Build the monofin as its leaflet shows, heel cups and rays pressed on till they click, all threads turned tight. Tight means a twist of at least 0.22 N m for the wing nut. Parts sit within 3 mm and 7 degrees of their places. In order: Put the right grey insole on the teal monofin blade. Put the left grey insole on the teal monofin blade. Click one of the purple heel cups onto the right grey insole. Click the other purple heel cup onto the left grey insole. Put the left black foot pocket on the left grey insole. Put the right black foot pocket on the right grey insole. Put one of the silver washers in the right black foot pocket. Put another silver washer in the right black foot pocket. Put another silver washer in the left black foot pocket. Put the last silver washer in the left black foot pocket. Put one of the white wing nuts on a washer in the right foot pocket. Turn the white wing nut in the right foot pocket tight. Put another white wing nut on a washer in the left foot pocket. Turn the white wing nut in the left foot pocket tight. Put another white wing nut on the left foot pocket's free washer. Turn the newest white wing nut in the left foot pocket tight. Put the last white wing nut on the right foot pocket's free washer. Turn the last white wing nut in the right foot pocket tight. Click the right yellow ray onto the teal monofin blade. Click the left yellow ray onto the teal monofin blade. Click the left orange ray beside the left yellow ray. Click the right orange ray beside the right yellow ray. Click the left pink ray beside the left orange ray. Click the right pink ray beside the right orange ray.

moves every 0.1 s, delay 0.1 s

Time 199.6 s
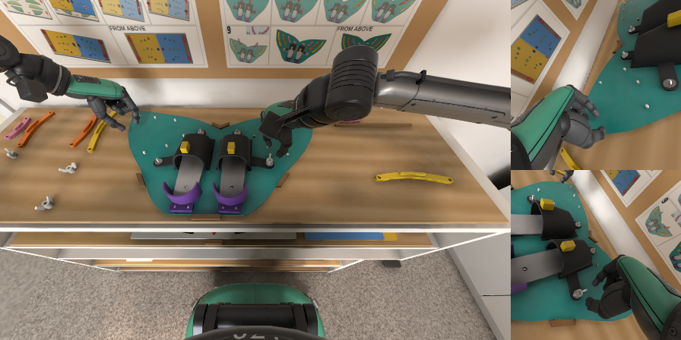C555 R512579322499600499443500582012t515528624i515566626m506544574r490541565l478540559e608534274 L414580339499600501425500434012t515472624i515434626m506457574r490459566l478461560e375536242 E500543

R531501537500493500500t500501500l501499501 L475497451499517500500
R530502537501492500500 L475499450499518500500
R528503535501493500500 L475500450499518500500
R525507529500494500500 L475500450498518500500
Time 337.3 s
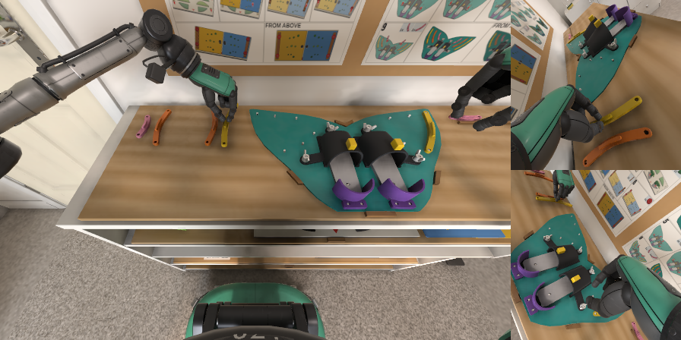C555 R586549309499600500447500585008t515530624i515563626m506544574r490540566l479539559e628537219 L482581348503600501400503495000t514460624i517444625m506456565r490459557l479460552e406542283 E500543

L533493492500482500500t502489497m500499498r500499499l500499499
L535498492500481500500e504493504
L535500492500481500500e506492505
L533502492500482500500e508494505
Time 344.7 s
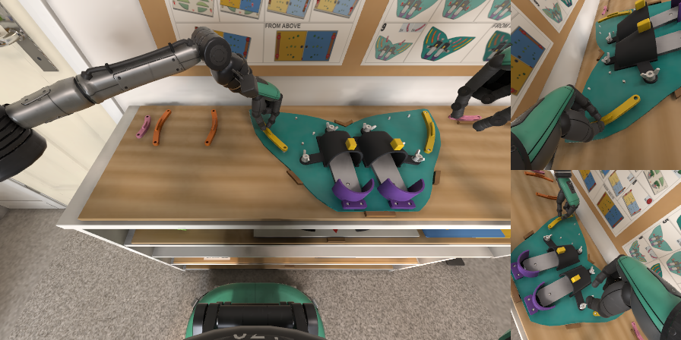C555 R586549309499600500447500585008t515530624i515563626m506544574r490540566l479539559e628537219 L507584343503600495413500450000t516461624i516445625m507455562r490457556l478458551e414541288 E500543

L500506500
L500506500
L500505500
L499505500
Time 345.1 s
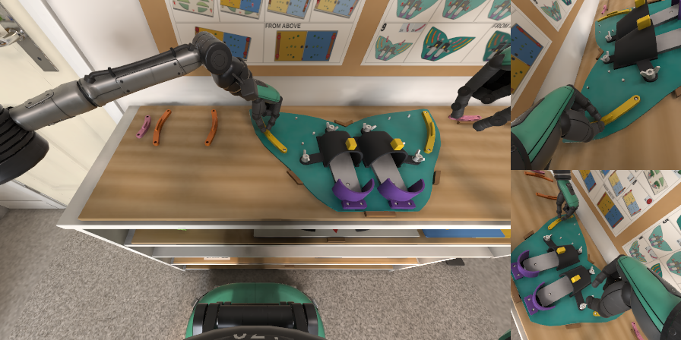C555 R586549309499600500447500585008t515530624i515563626m506544574r490540566l479539559e628537219 L507586343503600495413500450000t516461624i516445625m507455562r490457556l478458551e414542288 E500543

L499505500500500501500
L500500500
Lt500489496i501509497
hold
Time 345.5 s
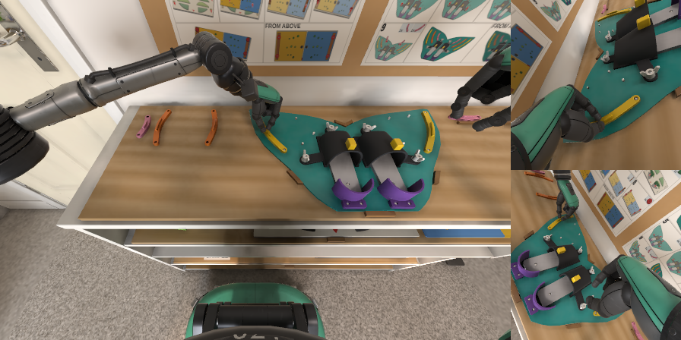C555 R586549309499600499447500585008t515530624i515563626m506544574r490540566l479539559e628537219 L507585343502600495413500450000t516461624i516445625m507455562r490457556l478458551e414542288 E500543

hold
hold
hold
L499504500
L499508500
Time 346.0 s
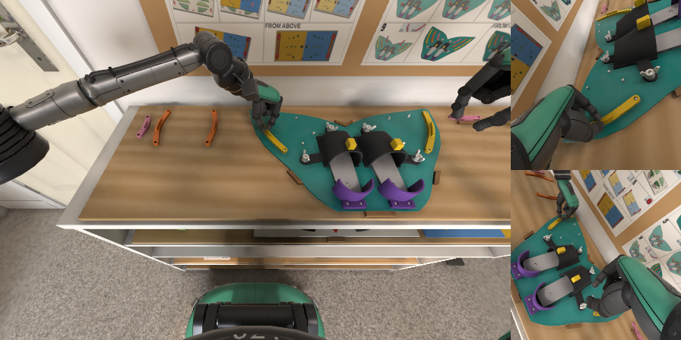C555 R586549309499600500447500585008t515530624i515563626m506544574r490540566l479539559e628537219 L507585343502600495413500450000t515461624i516445625m507455562r490457556l478458551e414542288 E500543

L499511500
L499513500
L499514500
hold
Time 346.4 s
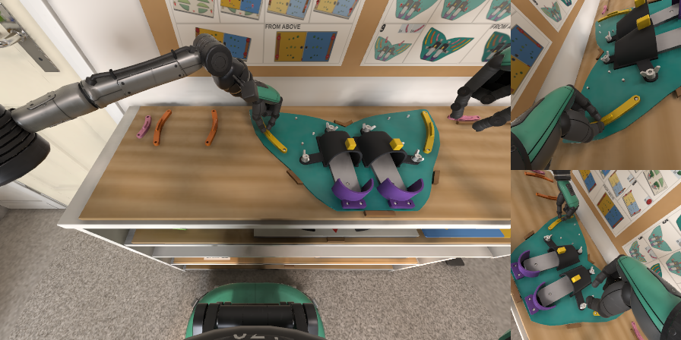C555 R586549309499600500447500585008t515530624i515563626m506544574r490540566l479539559e628537220 L507586343503600497413501450000t515462624i516446625m507455562r490457556l478458551e414543288 E500543

L498514500
L498512500
L498507500
L498502500
L499501500
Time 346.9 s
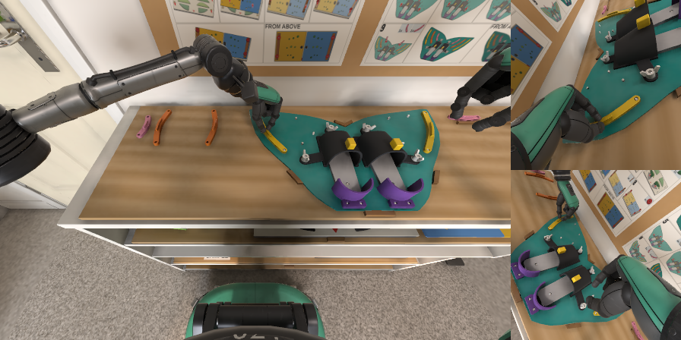C555 R586549309499600500447500585008t515530624i515563626m506544574r490540566l479539559e628537220 L507586343503600496413501450000t515462624i516446625m507455562r490457556l478458551e414543288 E500543

L499501500i502510496
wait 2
Lt500492497i501508497
Lt500497499i500503499
Lt500501500i500499500
Lt500501500
Lt500502500i500498500
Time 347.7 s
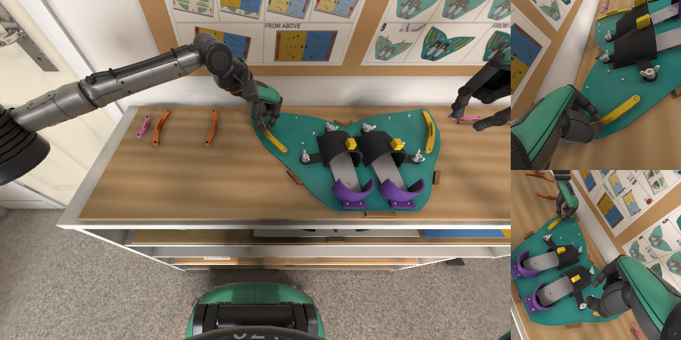C555 R586549309499600500447500585008t515530624i515563626m506544574r490540566l479539559e628537219 L507586343502600495413500450000t515463624i517444625m507455562r490457556l478458551e414542287 E500543

Lt500503500i500497500
Lt500507500i499493500m500500502r500501501l500501501
Li499492500r500501502l500500503
Li498492500m500501507r500502506l500501504
Li499497500m500503506r500501504l501502506
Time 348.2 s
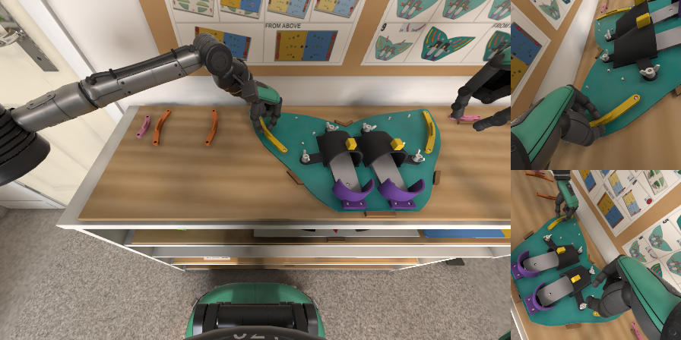C555 R586549309499600500447500585008t515530624i515563626m506544574r490540566l479539559e628537219 L507586343502600495413500450008t515469624i516437625m507455564r490458557l478458553e414542287 E500543

L500498500i500500501m500501507r500503504l501502503
L500494500m500499504r500502503
L498488500i500502500m500499504r500501503l500500502
L488484500500502500500r500500502
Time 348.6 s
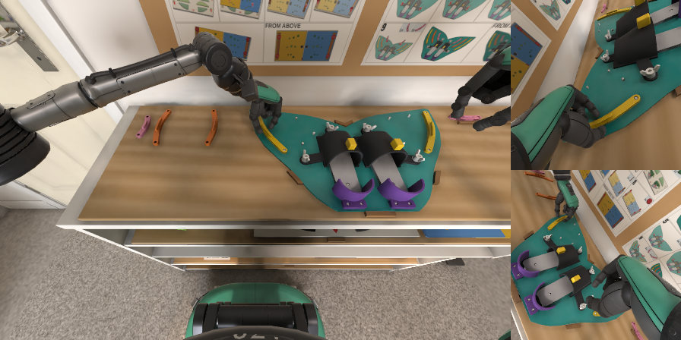C555 R586549309499600500447500585008t515530624i515563626m506544574r490540566l479539559e628537219 L507585343502600495413500450009t515470624i516435626m507456572r490461563l478460557e414542287 E500543

L475483502501504500500t500498500i500504500m500500502r500499503l500501503
L460488503501507500500t499496500i500505500
L450493504501510500500e473498484
L445498504501511500500t500497499i501504499l501500500e472499482
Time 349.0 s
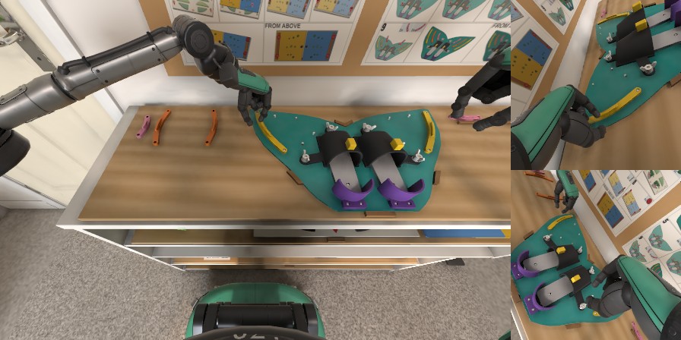C555 R586549309499600500447500585008t515530624i515563626m506544574r490540566l479539559e628537219 L495579344502600497410500457004t515468624i515440626m507456574r490460566l478461560e405541283 E500543

L445498504501511500500t501493498i501507498m500500498r500499498l501499498e475500482
L445500504501511500500t501500500i500501500m499500500r499500500l501500500e479502483
L445499505501511500500t500497499i500503499r500500499l500500499e482501484
L445500505501511500500t500495499i501505498m500500497r500500498l500500498e485500486
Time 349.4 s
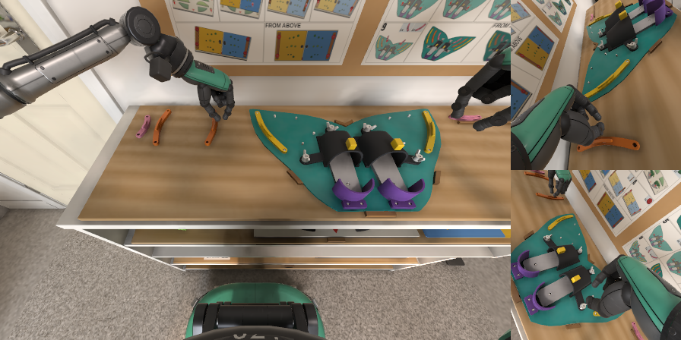C555 R586549309499600500447500585008t515530624i515563626m506544574r490540566l479539559e628537219 L472579345502600499404501471000t516463623i516444625m506456573r490460565l479461559e396541275 E500543

L445501504501511500500t499501501i499497501m500500501r500500501l500500501e487500488
L445500504501511500500i499495502l500500501e490499490
L445501504501511500500m500500502e493499493
L448501504501511499500m500500501e496499496
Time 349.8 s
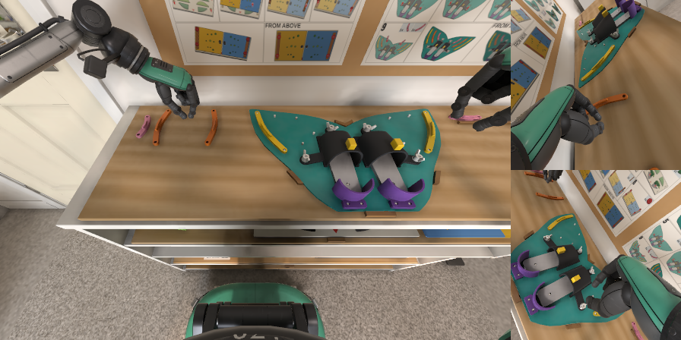C555 R586549309499600500447500585008t515530624i515563626m506544574r490540566l479539559e628537219 L450579347502600500401502486000t515464624i516442625m506456574r490460566l479461559e391541271 E500543

L454505503500509500500e498499498
L465509503500507500500
L476511502
L488508501500502501500
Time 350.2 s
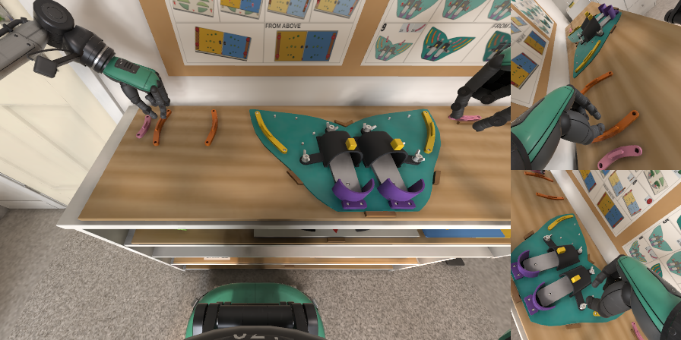C555 R586549309499600500447500585008t515530624i515563626m506544574r490540566l479539559e628537219 L433581348503600501400503498001t515465624i516441626m506456574r490460566l478461560e391541270 E500543

hold
hold
L501500500500500500500
hold
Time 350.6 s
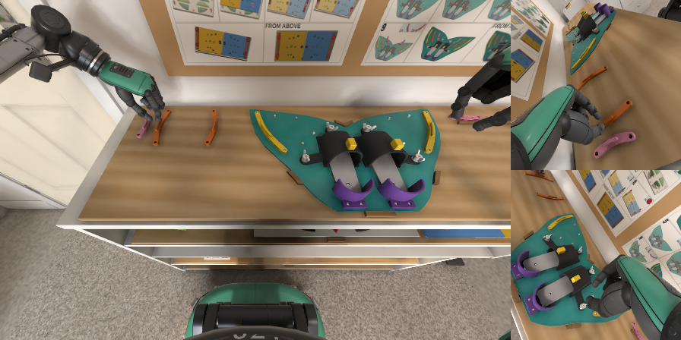C555 R586549309499600500447500585008t515530624i515563626m506544574r490540566l479539559e628537219 L431583349503600501400503499001t515465624i516441626m506456574r490460566l478461560e391541270 E500543

L501502500
L501504499500499500500
L501506499
L500506499
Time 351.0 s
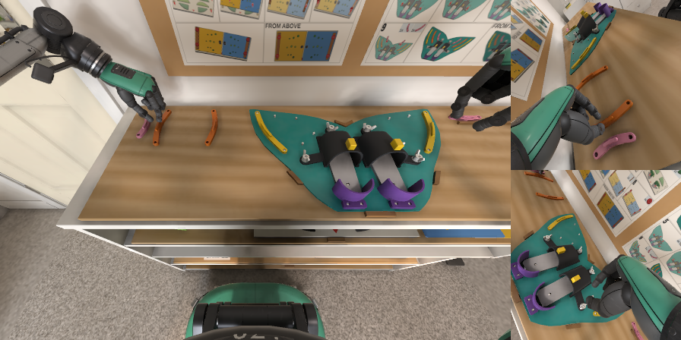C555 R586549309499600500447500585008t515530624i515563626m506544574r490540566l479539559e628537219 L431584348503600501400503498001t515465624i516441626m506456574r490460566l478461560e391542270 E500543

L500506500
L499506500
L500506500
L500506500
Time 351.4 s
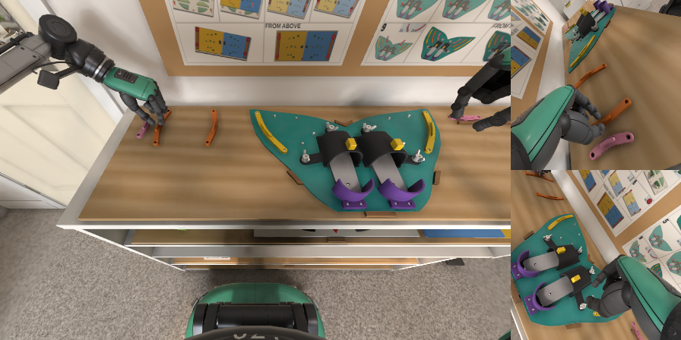C555 R586549309499600500447500585008t515530624i515563626m506544574r490540566l479539559e628537219 L431586349503600501400503498001t515465624i516441626m506456574r490460566l478461560e391543270 E500543

L500505500
L500500500
Lt501501500
hold
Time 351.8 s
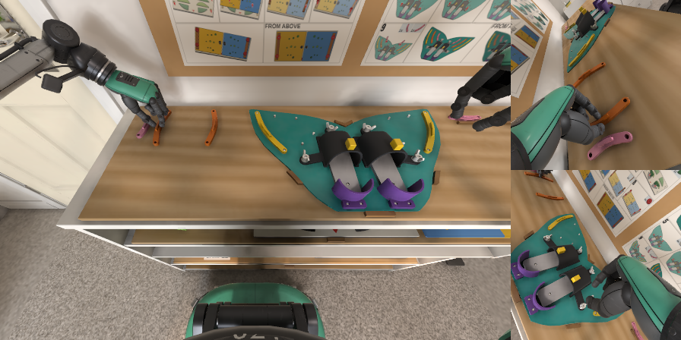C555 R586549309499600500447500585008t515530624i515563626m506544574r490540566l479539559e628537219 L431587349503600501400503498001t515465624i516441626m506456574r490460566l478461560e391543270 E500543

hold
Li500500499
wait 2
Lt500495500i500499500
Li500498500
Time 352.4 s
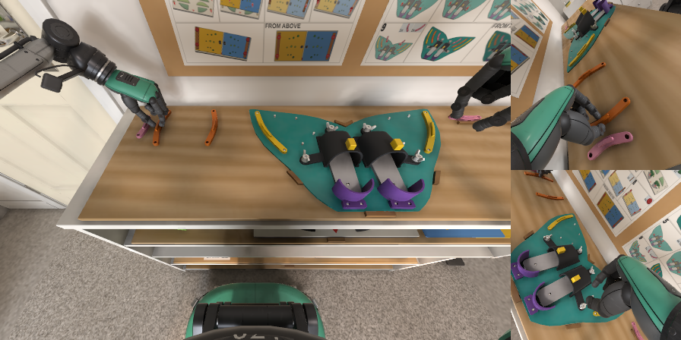C555 R586549309499600500447500585008t515530624i515563626m506544574r490540566l479539559e628537219 L431587349503600501400503498002t515466624i516441625m506456575r490460566l478461560e391543270 E500543

Lt500498499i500501500
Lt500495498i501507498m500500498r500500498l500500498
Li501507498m500500497r500500497l501500497
Lt500495498m500500497
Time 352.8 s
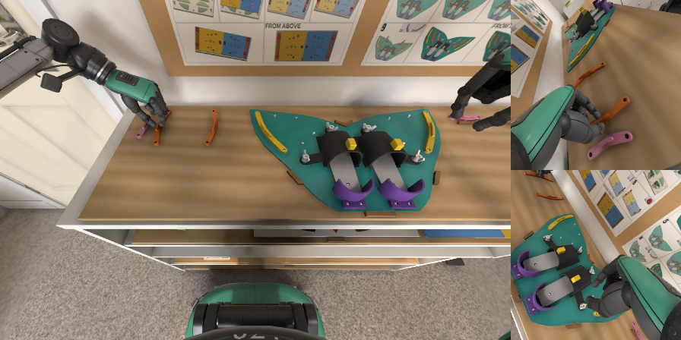C555 R586549309499600500447500585008t515530624i515563626m506544574r490540566l479539559e628537219 L431587349503600501400503498000t515462624i516442625m506456574r490460565l478461559e391543270 E500543

Lt501495499i501505499m500500497r500500497l501499497
Lt501494498i501506498m500500497r500500497
Lt501493498i501507498m500500497l500500498
L499495499t500492497i501509497m500500497r500500497l500500498
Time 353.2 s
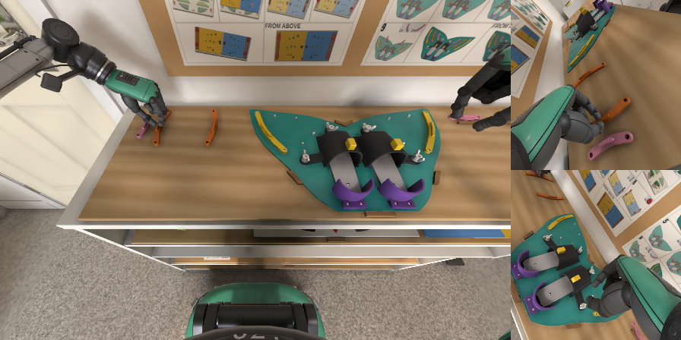C555 R586549309499600500447500585008t515530624i515563626m506544574r490540566l479539559e628537219 L431587349503600501400503498000t515461623i516443624m506456570r490460561l479460555e391543270 E500543

L499488499m500500497l500499498
L508482499500498500500m500500497r500499497l500499498
L521481499500497500500t501492497m500500497l500499498
L535484498500494500500m500500497r500499498l500499498
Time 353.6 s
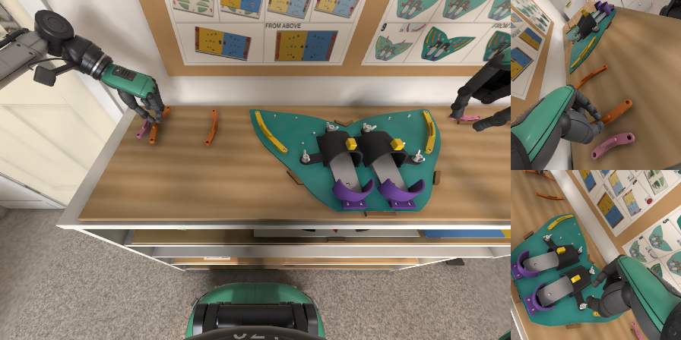C555 R586549309499600500447500585008t515530624i515563626m506544574r490540566l479539559e629537219 L433582348503600501400503496000t515461623i516444624m506456566r490460558l478459553e391541270 E500543

L547490497500492500500
L554496497500490500500m500499498r500499499e504499504
L557499497500489499500
L557499497501489499500
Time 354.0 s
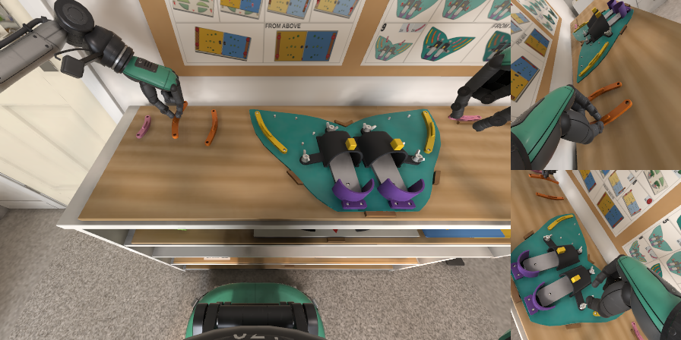C555 R586549309499600500447500585008t515530624i515563626m506544574r490540566l479539559e628537219 L452579348502600501401502485000t515461623i516444624m506455564r490459557l478458551e392541272 E500543

L557500496501489499500m500500499r499499499
L556499496501489500500
L556499497500489500500e518497516
L556500497500489500500e521495518
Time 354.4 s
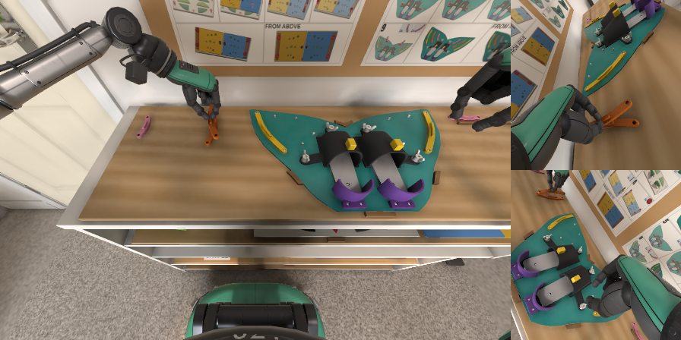C555 R586549309499600500447500585008t515530624i515563626m506544574r490540566l479539559e628537219 L475579346502600502405503470000t515461623i516444624m506455563r490458556l478458551e399542278 E500543

L556500497501489499500e524496519
L557500496501490499500e527498519
L556500496500490500500e531497519
L554500497500490500500e534496518
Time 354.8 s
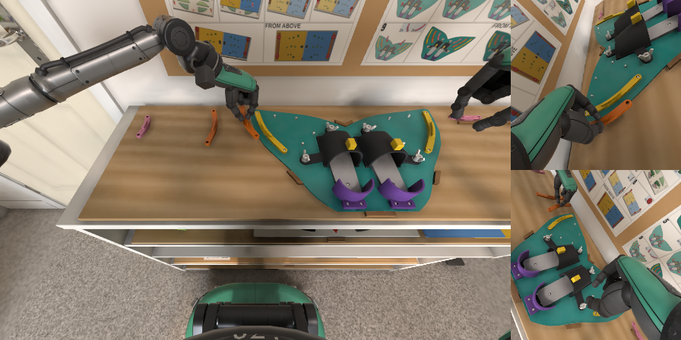C555 R586549309500600499447500585008t515530624i515563626m506544574r490540566l479539559e628537219 L499579345503600502410503456000t515461623i516444624m506455563r489458556l478458551e410540286 E500543

L550503497501490500500
L541506498501492499500
L529511498501494499500
L516510500
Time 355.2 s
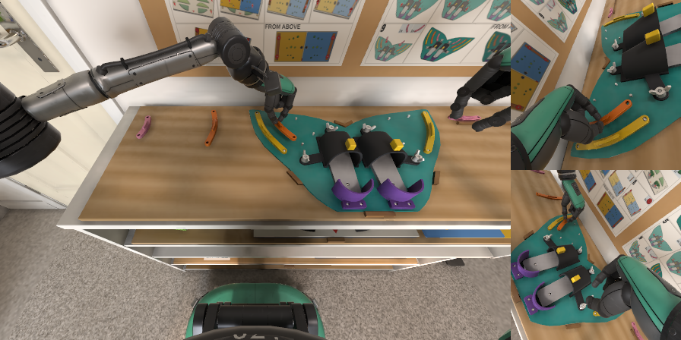C555 R586549309499600500447500585008t515530624i515563626m506544574r490540566l479539559e628537219 L517581344503600502416504445000t515461623i516444624m506455563r489458556l478458551e422540291 E500543

L506505500
L501500500500500500500
hold
hold
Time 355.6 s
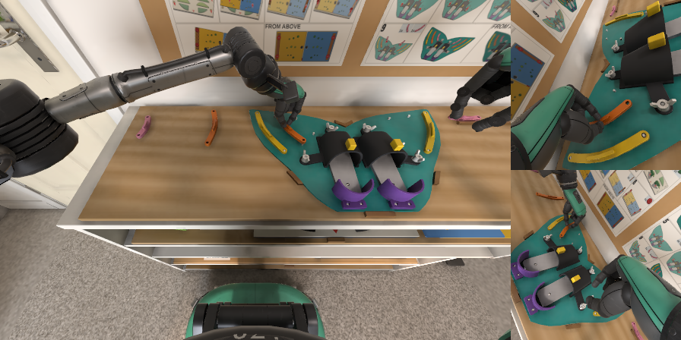C555 R586549309499600500447500585008t515530624i515563626m506544574r490540566l479539559e628537219 L520583344503600503417504444000t515461623i516444624m506455563r489458556l478458551e423541291 E500543

L499500500500499499500
L498500500500497498500
L498501500500496498500t502492498r500499500
L499503499
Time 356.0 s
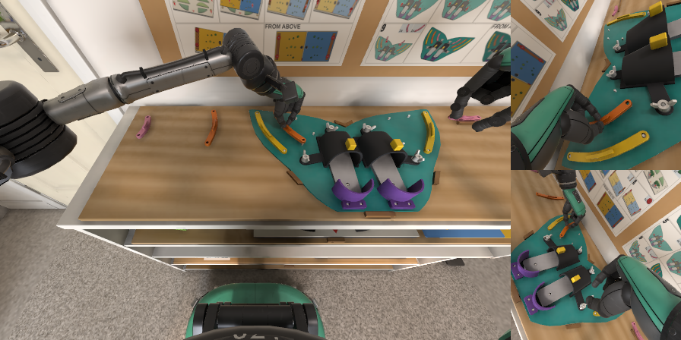C555 R586549309499600500447500585008t515530624i515563626m506544574r490540566l479539559e628537219 L520583344504600503419505441000t515461623i516444624m506455563r489458556l478458551e422542291 E500543

L500505499
L500506500
L500506500
L500506500
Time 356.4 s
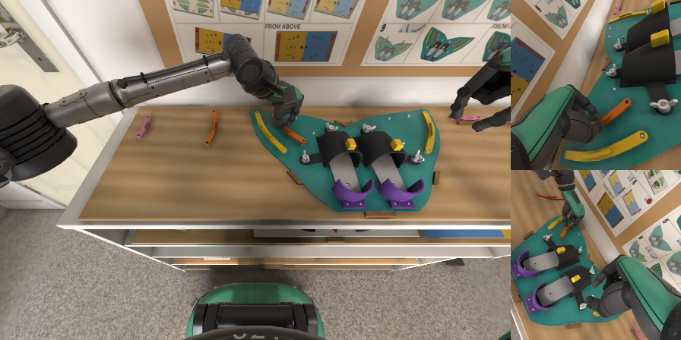C555 R586549309499600500447500585008t515530624i515563626m506544574r490540566l479539559e628537219 L520586344505600503420505441000t516461624i516444624m506455563r490457556l478458551e422543291 E500543

L500505500
L500505500
L500505500499500501500
L500500500500500500500
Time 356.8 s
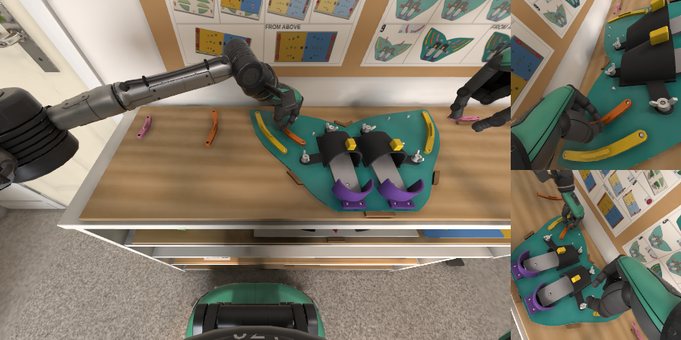C555 R586549309499600500447500585008t515530624i515563626m506544574r490540566l479539559e628537220 L520586344505600503420505441000t515461624i516444624m506455563r490457556l478458551e422543291 E500543

L500500500500500500500
hold
hold
hold
hold
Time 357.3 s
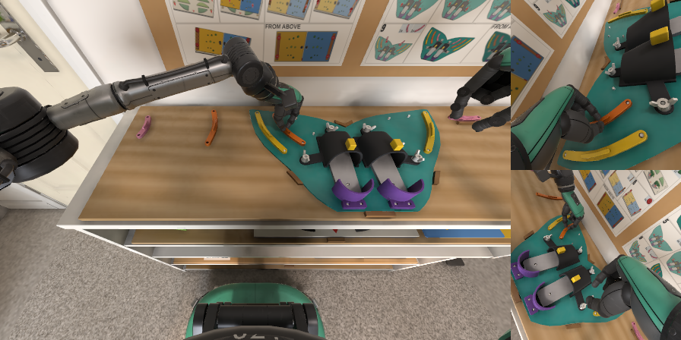C555 R586549309499600500447500585008t515530624i515563626m506544574r490540566l479539559e628537219 L520586344505600503420505441000t516461624i516445624m506455563r490457556l478458551e422543291 E500543

L500504500
L500508500
L500510500499500501500
L499512500499500501500
L499514500
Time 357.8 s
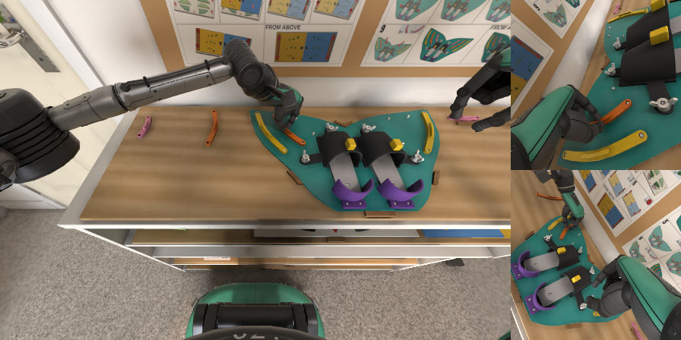C555 R586549309499600500447500585008t515530624i515563626m506544574r490540566l479539559e629537220 L520586345505600503420506441000t515461624i516445624m506455563r490457556l478458551e423544291 E500543

hold
hold
hold
L500507500
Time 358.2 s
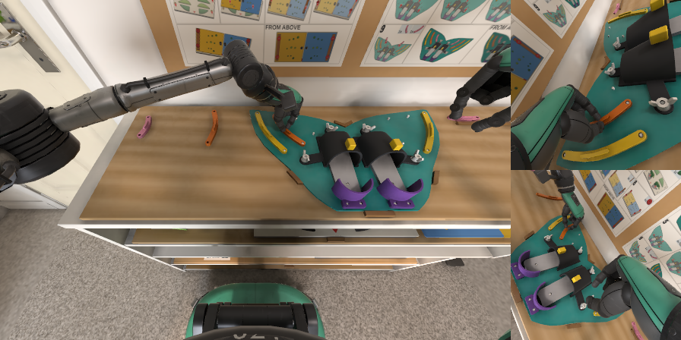C555 R586549309499600500447500585008t515530624i515563626m506544574r490540566l479539559e629537220 L520587345505600503420506441000t515461624i516445624m506455563r490457556l478458551e422544291 E500543

L500502500
L500501500
hold
hold
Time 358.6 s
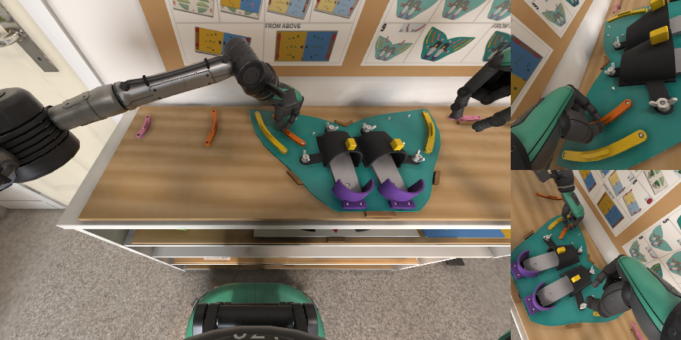C555 R586549309499600500447500585008t515530624i515563626m506544574r490540566l479539559e628537219 L520586344504600502420505441000t515461624i516445624m506455563r490457556l478458551e422543291 E500543

hold
Rt500503500i500497500 Lt500493498i501506498
Ri500497499 Lt500498499i500502499
Rt501507498i501492498m500500498r500500498l500500499 Lt500501500i500499500
Rt500501500i500499500m500499500r500500499l501500500 Lt500502500
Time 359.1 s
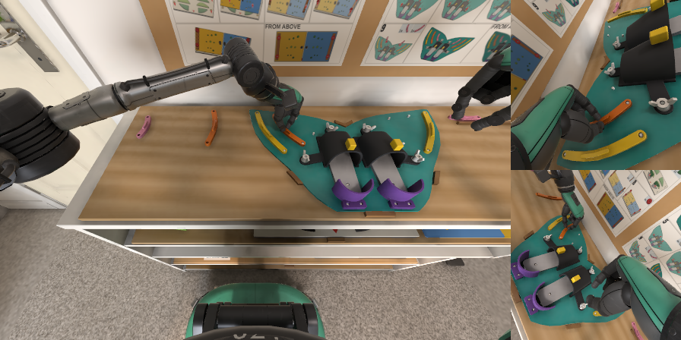C555 R586549309499600500447500585003t515534624i516560625m506544574r490540566l479539559e628537219 L520586344504600502420505441000t515462624i516444624m506455563r490457556l478458551e422543291 E500543

Rt500503499i500497499 Lt500502500i500498500
Rt501506499i501495499m500500498r500500498l500500498 Lt500503500i499497500
Rt500499500i500501500m500500501r500500501l500500501 Lt500504500i499496500
Rt500501500i500499500m500501500r500500501l499500500 Lt500504500i499496500
Rt499497501i499504501m500500502l500500502 Lt501504500i500498500
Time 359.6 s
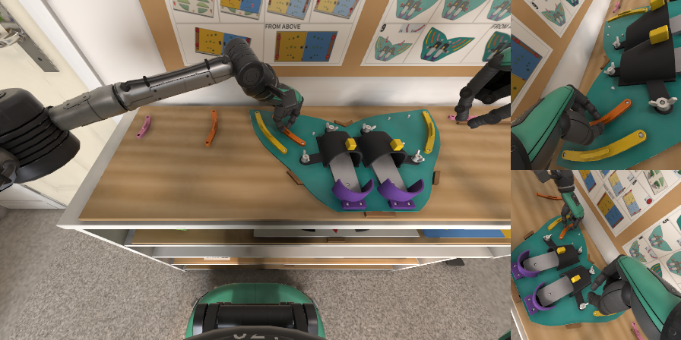C555 R586549309499600500447500585000t516537623i516556624m506543573r490540565l479539559e628537219 L520587344504600502420505441002t515465623i516440624m506455563r490457556l478458551e422543291 E500543

Rt500502500i500499500m501500500l501500500 Lt500502500i500501500
Rt501506499i501495499m500500498r500500498l501500498 Lt500502501i500500501m500500502r500501502l500501501
Rt501510497i501491497m500500497r500500497 Li500499501m500501507r500500504l500500503
Rt499497501i499503501m500500501r500500501l500500501 Lt500502501i500498501m500501505r500501504l500501503
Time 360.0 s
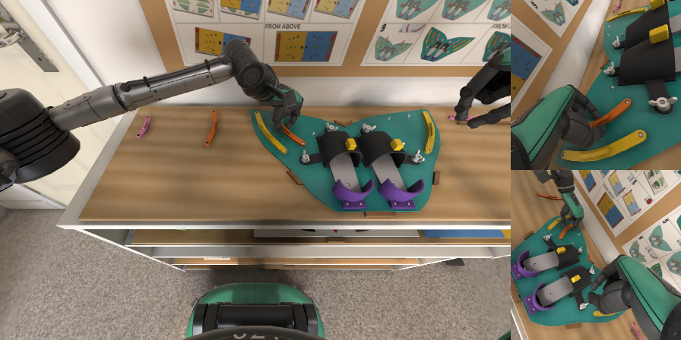C555 R586549309499600500447500585000t516541623i517553624m506544572r490540564l479539558e628537219 L520587344504600502420505441006t515468624i516439625m507455565r490458558l478459552e422543291 E500543

Rm500500502r500500502l500500502 Lm500501508r501503504l501502506
R498500500 L500498500t500501500r500502504
R489502503500497500500 L500494500m500500505r500502504l500500503
R477504508500494500500t500499500 L500487500r500500502l500500502
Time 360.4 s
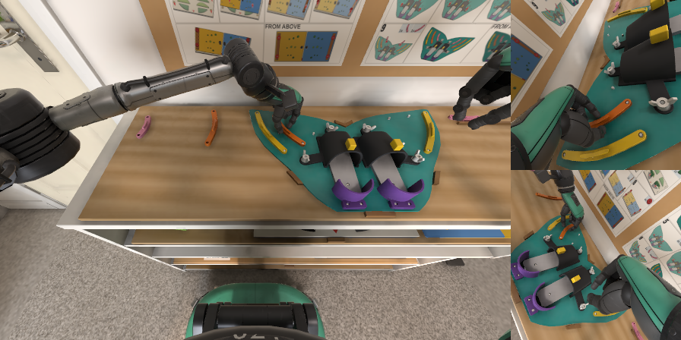C555 R585550310499600500446500584001t515535624i516558625m506544574r490540566l479539560e628536220 L520586344504600502420505441007t515470624i516437626m507456572r490460563l478461558e422543291 E500543

R463506513500491500500 L499475500m500500502r500500502
R453507516501489500500 L498464500
R449508517501487501500 L496453499r500500502l501500501e499477502
R449509517501487501500 L494446497e498473502
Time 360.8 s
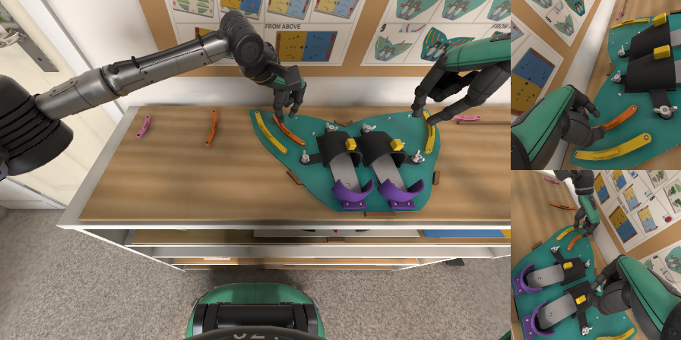C555 R567553315500600500434500575001t515535624i516559625m506544574r490540566l479539560e628528230 L519573344504600502420505441008t515470624i516437626m507457574r490460565l478461559e422538291 E500543

R449509517501487501500 L490443496500498500500e495473500
R448509517501487501500 L484447494499497501500e492477498
R448508518501487501500 L473453491499496501500e482480493
R448509518501488501500e480476542 L462463488499495501500e472485488
